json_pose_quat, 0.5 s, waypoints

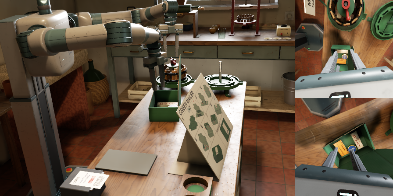R 601 -16 153, 6 -1 -100, 62 78 3, 50. L 656 185 261, -2 -15 -99, 98 19 -4, 50. Base. Camera 784 -1560 747, -15 91 -39, 99 13 -7
{"right": {"position": [0.601, -0.016, 0.153], "rotation": [0.031, 0.331, 0.943, 0.004], "gripper": 0.050}, "left": {"position": [0.656, 0.185, 0.261], "rotation": [0.041, 0.635, 0.769, -0.063], "gripper": 0.050}, "base": [0.000, 0.000, 0.000]}

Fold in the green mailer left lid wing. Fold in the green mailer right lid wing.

{"right": {"position": [0.630, -0.147, 0.228], "rotation": [0.004, 0.682, 0.731, 0.001]}, "left": {"position": [0.691, 0.159, 0.255], "rotation": [0.004, 0.703, 0.712, -0.004]}}
